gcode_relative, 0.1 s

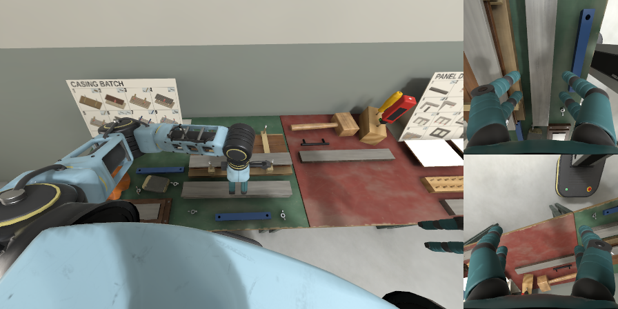R 245 -403 291, 0 0 -100, 0 100 0, 112, tips 19 -66 131, 19 66 131, -19 66 131, -19 -66 131. L 323 56 112, 0 -1 -100, -96 -28 0, 62, tips 19 40 131, 19 -39 131, -19 -39 131, -19 39 131. Base. Head 16 58. Camera 118 17 617, 51 15 -85, 27 -96 0

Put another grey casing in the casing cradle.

T2 G91 G1 X0.2 Y0.0 Z-12.9 A0.3 B0.1 C0.3 S62.5
